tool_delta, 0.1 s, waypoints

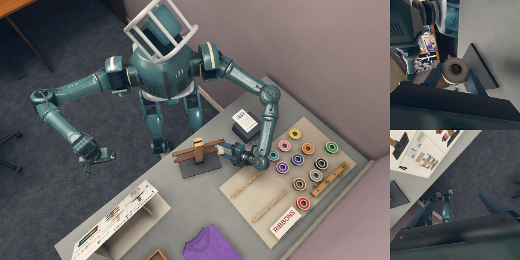R -397 1052 320, 0 100 0, -98 0 -19, 110. L 110 1179 432, -79 40 47, 15 86 -48, 57. Base. Camera 1274, -1 91 41, 100 1 0

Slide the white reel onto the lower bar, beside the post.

R500501500 L481502511499501500494 B500500500
